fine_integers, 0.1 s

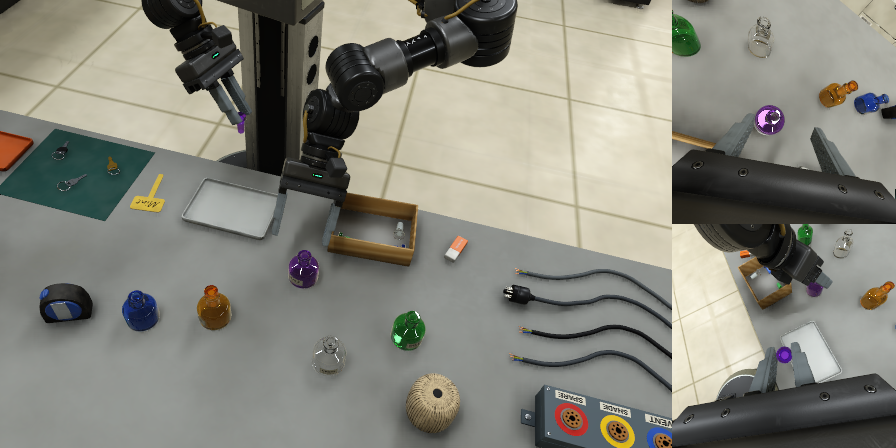R 470 249 1006, 2 57 -82, 100 -4 0, 21. L 579 438 897, 61 9 -79, 38 -90 19, 78. Camera 1121 701 1613, -62 -23 -75, -43 90 8
46971,24875,100613,-19132,-18439,-6045,2060,57892,43780,89686,28406,6734,10037,7844

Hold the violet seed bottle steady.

46960,24874,100644,-19130,-18438,-6046,0,58838,44804,89123,29514,5059,10620,7844
